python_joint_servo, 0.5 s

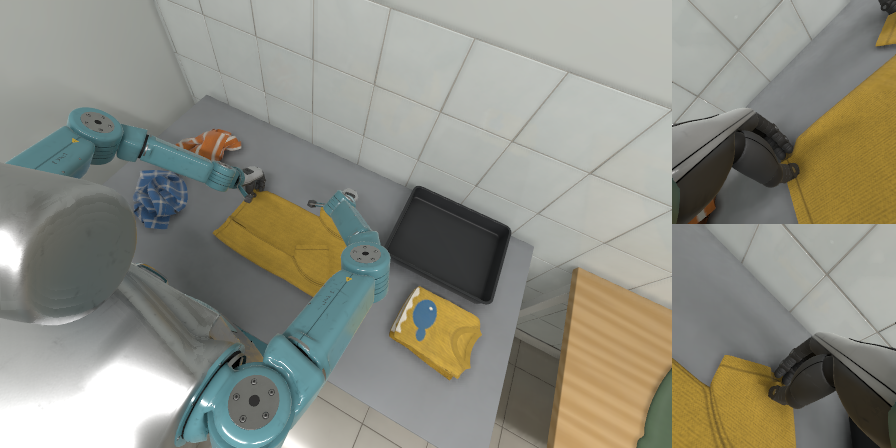R joints 74 14 -109 52 45 -37 72, 628 -134 796, 1 0 -100, 100 0 1, 14, tips 15 32 125, 21 61 126, 4 61 125. L joints 80 28 -119 81 30 -44 95, 553 168 796, 0 0 -100, -100 0 0, 16, tips 14 -31 124, 21 -62 125, 4 -62 125. Torso joints 354. Base. Camera 107 -290 1692, 45 16 -88, 45 -89 7
right.servo_j([1.294, 0.246, -1.905, 0.909, 0.786, -0.644, 1.254])
right.gripper.move(0.014)
right.move_thumb(0.015, 0.032, 0.125)
right.move_index(0.021, 0.061, 0.126)
right.move_middle(0.004, 0.061, 0.125)
left.servo_j([1.388, 0.482, -2.081, 1.413, 0.523, -0.767, 1.656])
left.gripper.move(0.016)
left.move_thumb(0.014, -0.031, 0.124)
left.move_index(0.021, -0.062, 0.125)
left.move_middle(0.004, -0.062, 0.125)
torso.move(0.354)
base.move(0.000, 0.000, 0.000)

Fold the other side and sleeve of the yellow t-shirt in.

right.servo_j([1.290, 0.263, -1.906, 0.948, 0.757, -0.660, 1.285])
right.gripper.move(0.000)
right.move_thumb(0.015, 0.042, 0.125)
right.move_index(0.021, 0.049, 0.126)
right.move_middle(0.004, 0.051, 0.126)
left.servo_j([1.377, 0.494, -2.078, 1.433, 0.506, -0.773, 1.669])
left.gripper.move(0.003)
left.move_thumb(0.015, -0.036, 0.125)
left.move_index(0.021, -0.052, 0.125)
left.move_middle(0.004, -0.054, 0.125)
